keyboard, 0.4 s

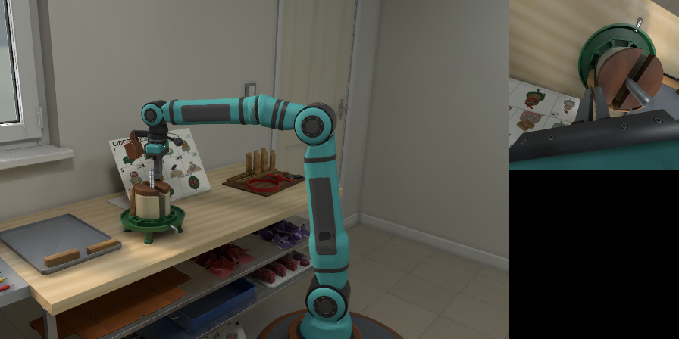R -326 482 1530, 0 100 1, -12 1 -99, 6. Base. Camera 671, 1 28 96, 100 -4 0

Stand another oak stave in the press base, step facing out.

> f5
